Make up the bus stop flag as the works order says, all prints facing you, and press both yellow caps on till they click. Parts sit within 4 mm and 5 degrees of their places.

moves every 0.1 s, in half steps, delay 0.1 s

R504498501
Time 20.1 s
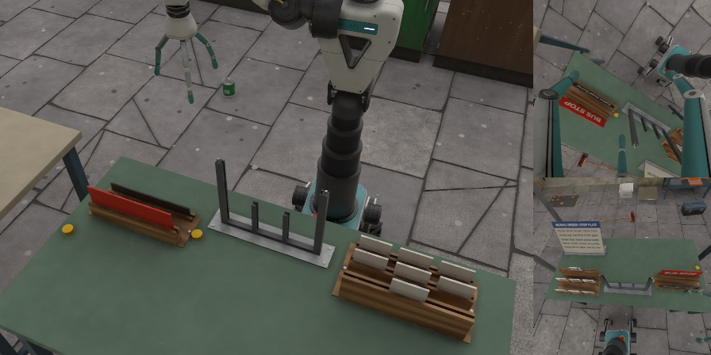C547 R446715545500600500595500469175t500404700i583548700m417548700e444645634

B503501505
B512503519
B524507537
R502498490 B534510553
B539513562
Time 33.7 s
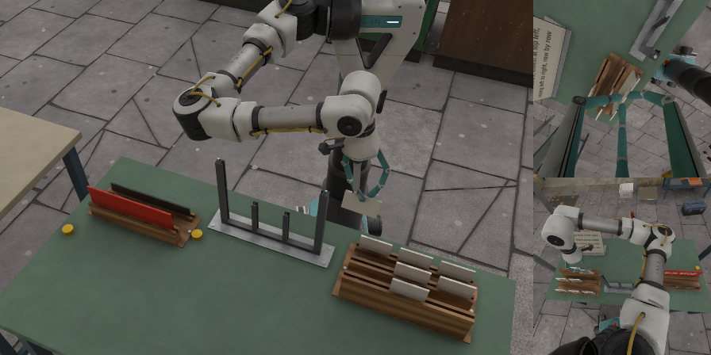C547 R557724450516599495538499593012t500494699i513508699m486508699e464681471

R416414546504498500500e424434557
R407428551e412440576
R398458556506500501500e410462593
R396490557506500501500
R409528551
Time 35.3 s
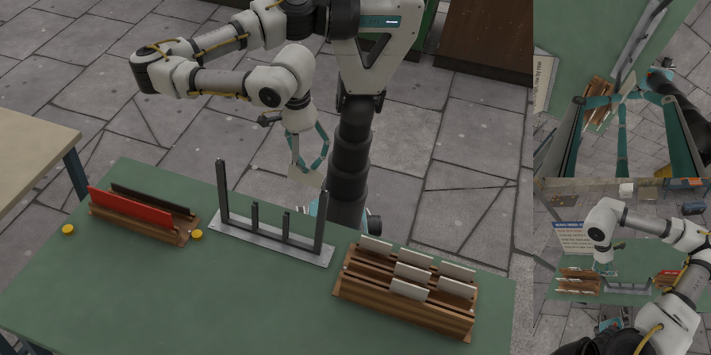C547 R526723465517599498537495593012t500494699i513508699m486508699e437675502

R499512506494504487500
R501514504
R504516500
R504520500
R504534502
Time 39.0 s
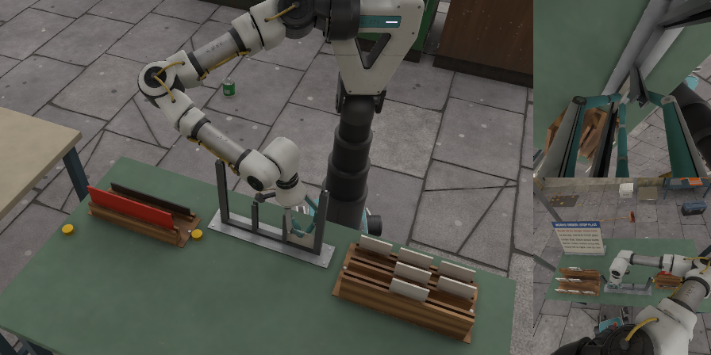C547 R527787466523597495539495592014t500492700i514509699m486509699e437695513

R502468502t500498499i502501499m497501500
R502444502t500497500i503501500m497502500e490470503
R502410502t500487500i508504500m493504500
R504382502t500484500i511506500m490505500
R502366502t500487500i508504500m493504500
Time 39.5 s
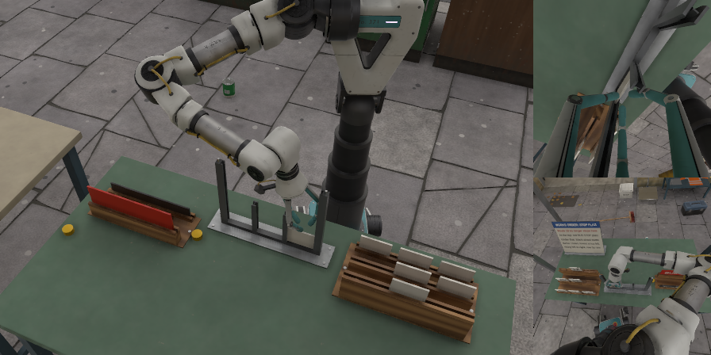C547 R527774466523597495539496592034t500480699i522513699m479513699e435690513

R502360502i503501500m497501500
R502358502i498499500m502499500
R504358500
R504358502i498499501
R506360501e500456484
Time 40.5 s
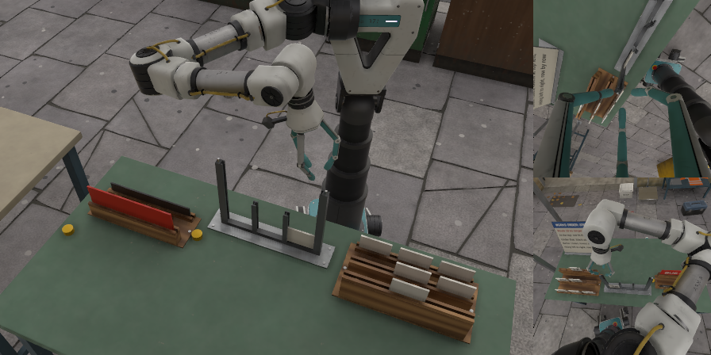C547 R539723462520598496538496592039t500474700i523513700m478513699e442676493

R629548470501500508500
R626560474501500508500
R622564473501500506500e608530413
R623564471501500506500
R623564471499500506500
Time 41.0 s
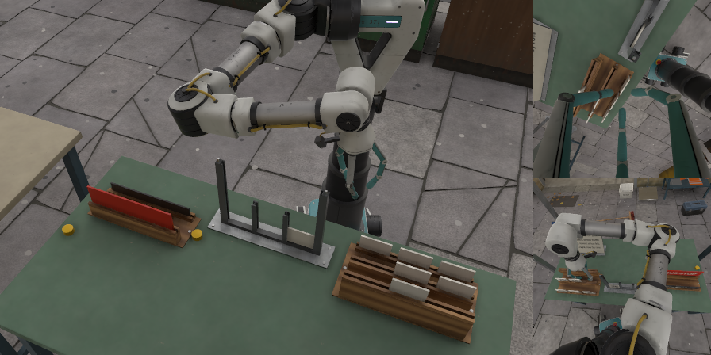C547 R563735456514599498538496592039t500474700i523513700m478513699e468683469

R622562473499500506500
R624564473499500508500
R622564473499500508500
R623564471499498506500
R623562471499500506500
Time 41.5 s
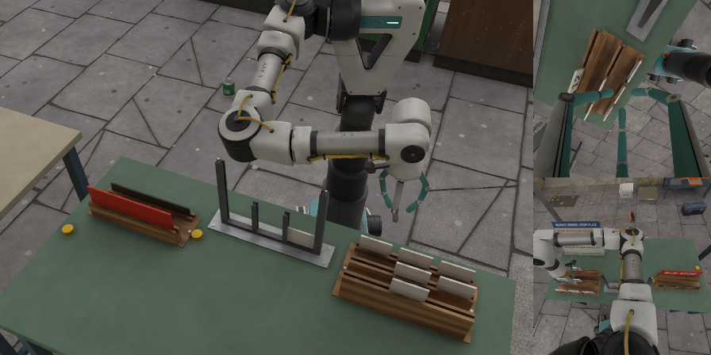C547 R589749450508600499538498592039t500474700i523513700m478513699e496689457

R623562471499500506500
R624562473499500506500
R623564471499498506500
R620568473499498508500
R614574474499500508500
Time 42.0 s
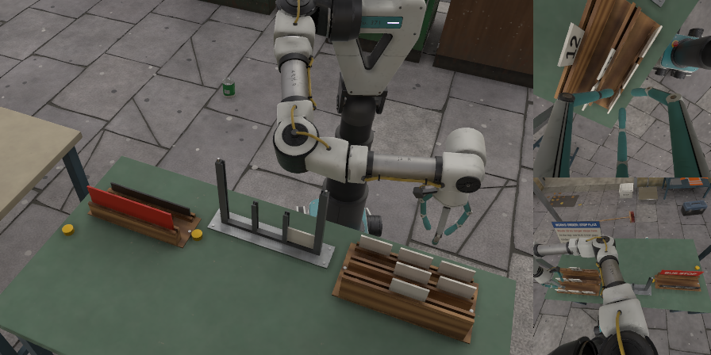C547 R616763443502600500538499593039t500474700i523513700m478513699e526694455

R598590478499500506500
R577604483
R550606488
R527598493
R510576499
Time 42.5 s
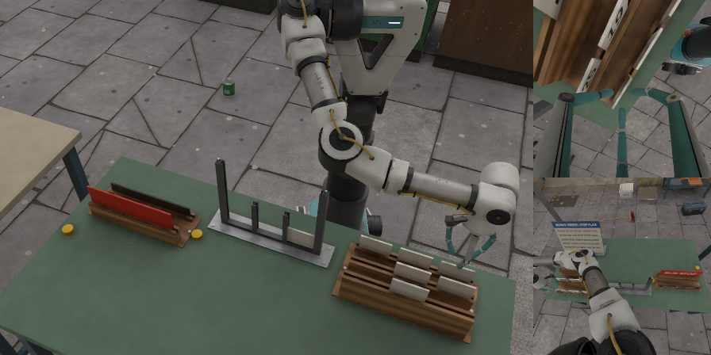C547 R631785439499600500538500593039t500474700i523513700m478513699e545701460

R504556502
R502530502
R500514502
hold
hold
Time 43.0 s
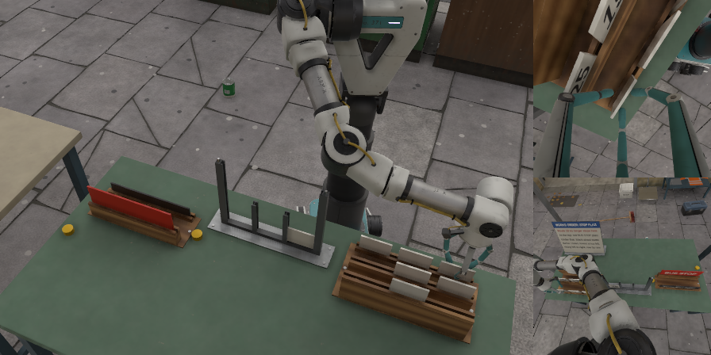C547 R631793439500600500538500593039t500474700i523513700m478513699e546704462

hold
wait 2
Rt500510501i491494499m509494500
hold
Rt500511501i492495500
Rt500512499
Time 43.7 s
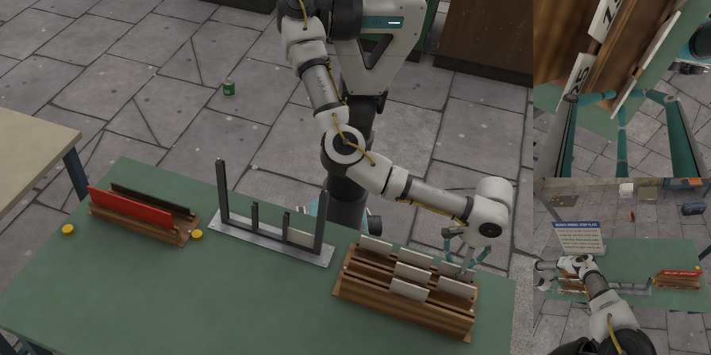C547 R631793439500600500538500593021t500483701i515508699m485508699e546704462

Rt500509499
hold
Rt500505499
Rt500506498i500499499
Rt500508498
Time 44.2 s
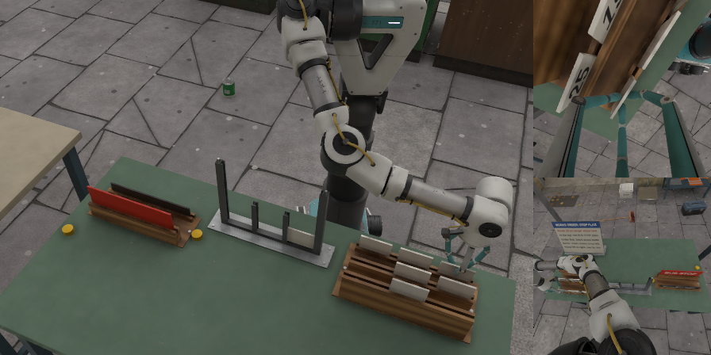C547 R631792439500600500538500593013t500492700i513509700m487508699e546704462

Rt500508497i500497498m501497500
Ri499496499m501496500
Ri499494499m501494500
hold
hold
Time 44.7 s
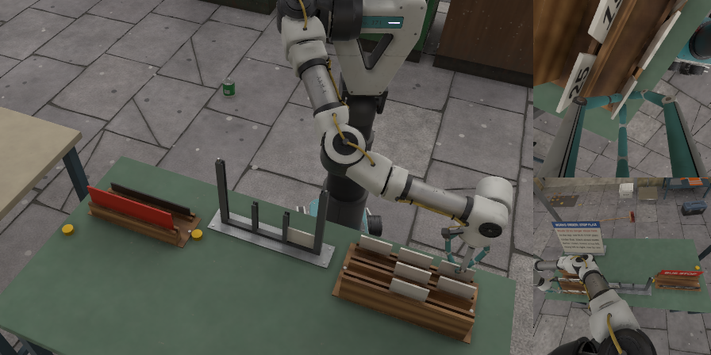C547 R631792439500600500538500593013t500494700i514509699m487509700e546704462

hold
hold
R500500502
hold
hold
R500476502
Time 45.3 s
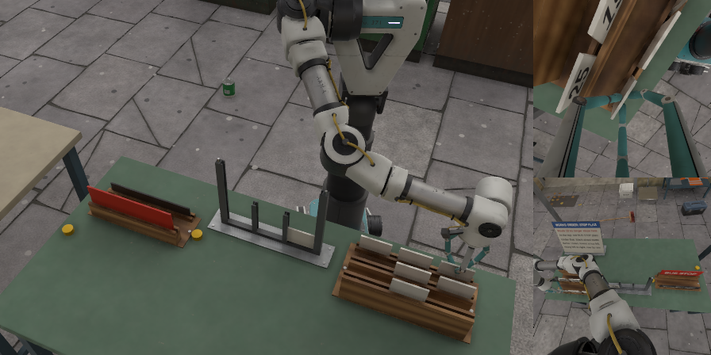C547 R631793439500600500538500593013t500494700i514509699m487509700e546704462

R500450502
R502418500
R502398502
R501382506
R499370510
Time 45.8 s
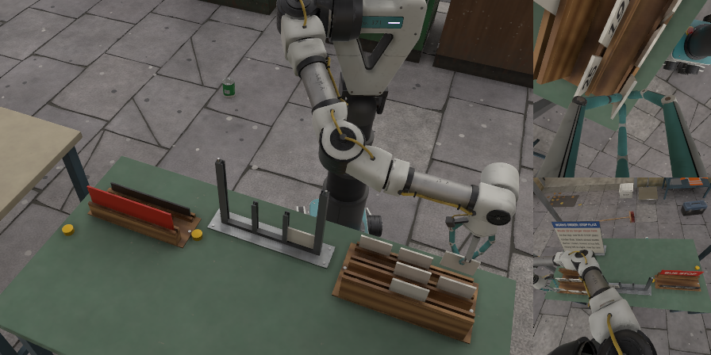C547 R631773440500600499538500593013t500494700i514509699m487509700e544697459

R493366521
R484368532
R462386550
R438404561
R415422566
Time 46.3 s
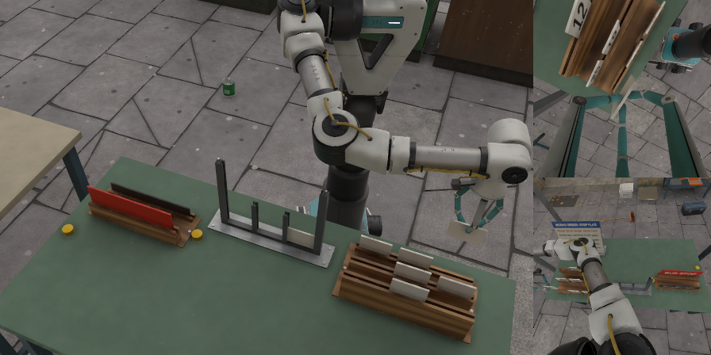C547 R624748448500600499538501593013t500494700i514509699m487509700e537686454

R401434566e405464484
R391444563e397464489
R384448556e388450492
R381454552e381450499
R377460547e378458507
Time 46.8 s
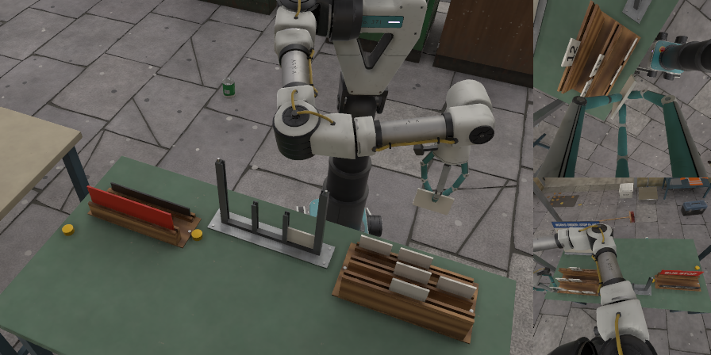C547 R599737460501600499538501593013t500494700i514509699m487509700e514677451

R375466545e377474517
R374470541e378486525
R372476536e375492535
R371482534e367496546
R369488530e366498558
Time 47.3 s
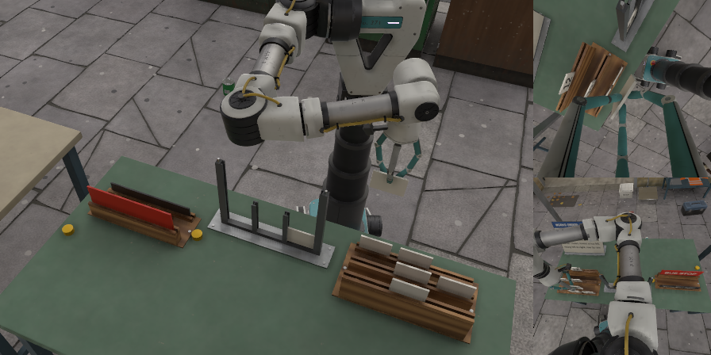C547 R571731468501600499538501593013t500494700i514509699m487509700e487673457

R369496528e360500571
R370506526
R370512522
R370520520502500502500
R371528518
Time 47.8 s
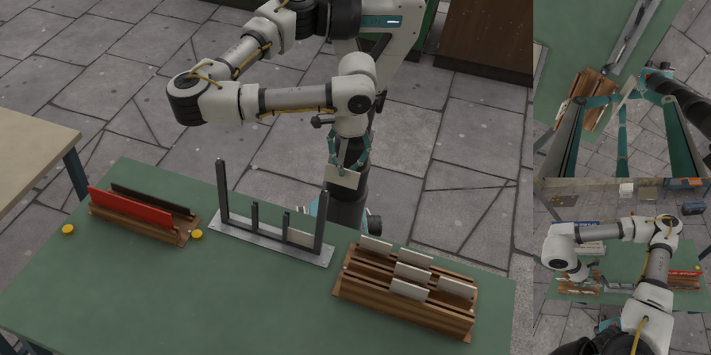C547 R542734473501600500538500593013t500494700i514509699m487509700e457674476

R373538514
R375546513
R380554509500502500500
R384562508
R397568505
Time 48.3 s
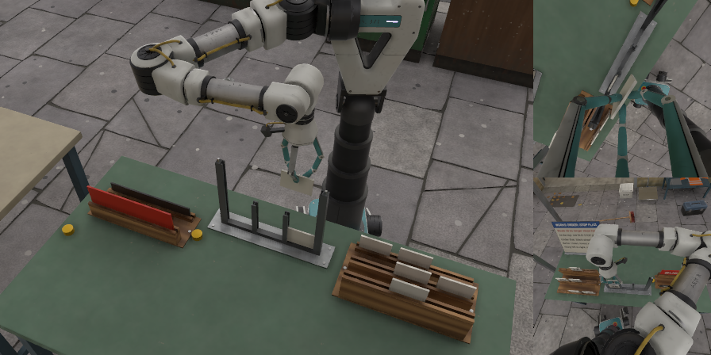C547 R514745475501600500538499592013t500494700i514509699m487509700e434674507

R413570503
R443562501
R472550500
R494528499
R502512500
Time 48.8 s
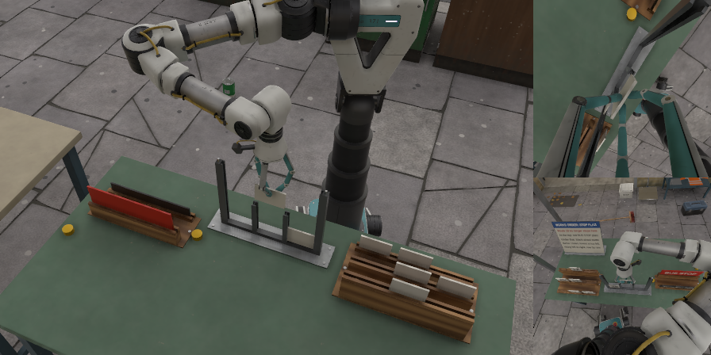C547 R504757475501600500538499592013t500494700i514509699m487509700e429675520

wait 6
R504496502
hold
hold
R504506500502498496500
R504518500503498492500
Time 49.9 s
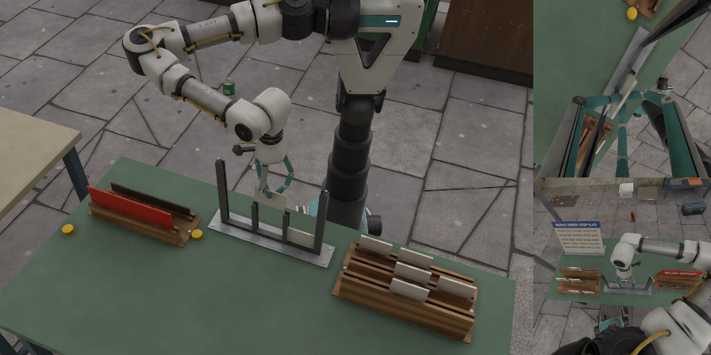C547 R505757475501600500538500592013t500494700i514509699m487509700e429675520

R502528500
R502534502
R502554502
R504580502
R502602502
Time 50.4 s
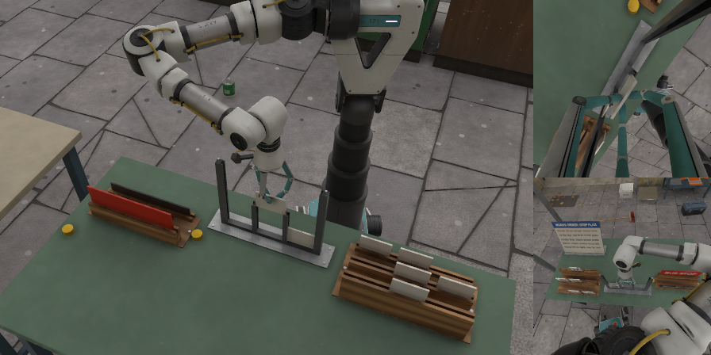C547 R505768475504600502538497593013t500494700i514509699m487509700e429678521

R502610502
R502594502
R502574502
R504550502
R502536502
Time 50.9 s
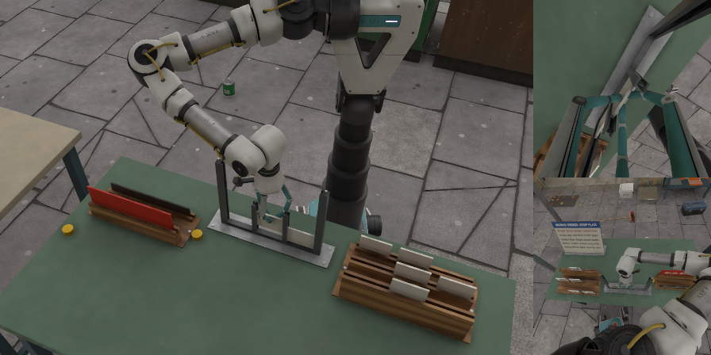C547 R505787475504600502538497593013t500494700i514509699m487508700e432685518

R502518502
hold
hold
hold
Rt500500499i500499500m500499499
R504496500t500500499i500499500m500500499
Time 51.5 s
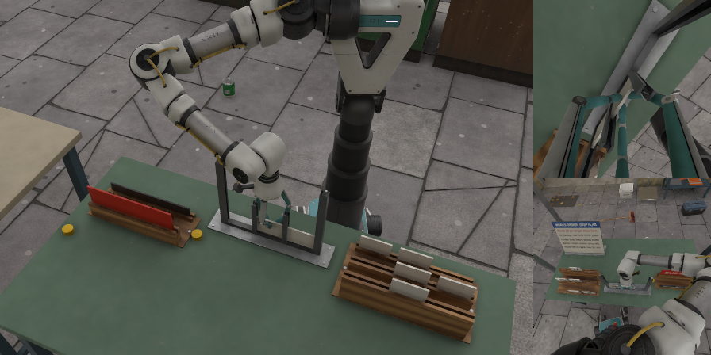C547 R505790475504600502538497593013t500494700i514509699m487508700e432686518

R504494500t500499500i501500500m499500500
R504488500i501501500m499501500
R502472502t500499500i502501500m498501501
R502448502t500498500i503501500m497501500
R502414502t500493500i505503500m495502500
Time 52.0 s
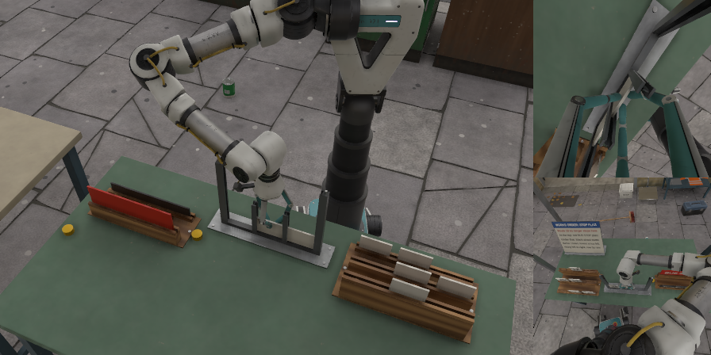C547 R505787475504600501538497593017t500491700i515510699m485510700e431684518

R502388502t500486500i510505500m492504499
R504370500t500485500i510505500m492504499
R506364501i506503500m496502500e488454517
R516364500i501500500m499500500e494458501
R529366498i498499500
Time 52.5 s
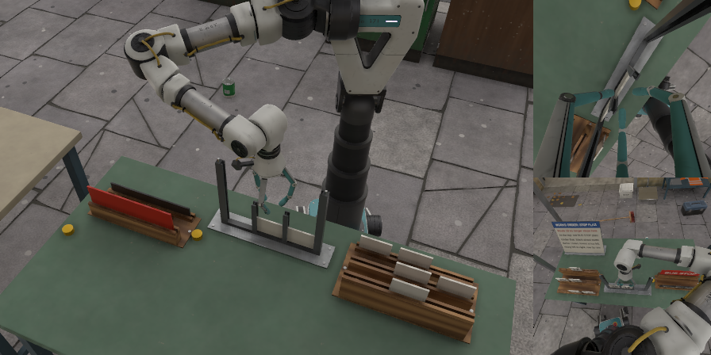C547 R506759474504600501538498593043t500474700i526515699m477514700e429676521

R547372494i497498500
R564380490
R587396485501500504500
R605414481503500508500
R622436479504500513500e600494333
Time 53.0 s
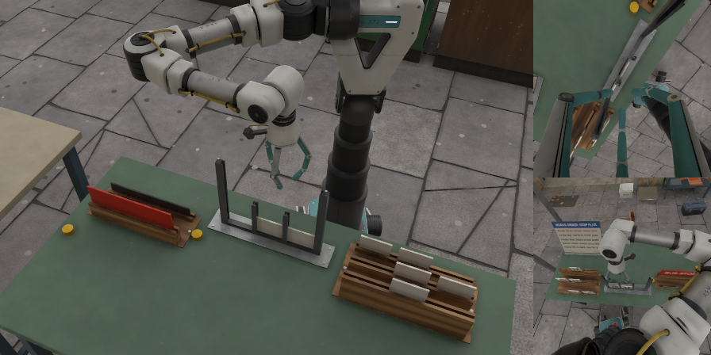C547 R517737472503600501538498593040t500474700i523513699m477513700e437673501

R630452478504500513500e615486339
R636470477504500513500e625468352
R638486477503500510500e629464373
R638502477502500512500e635454388
R636514477502500512500e641464405
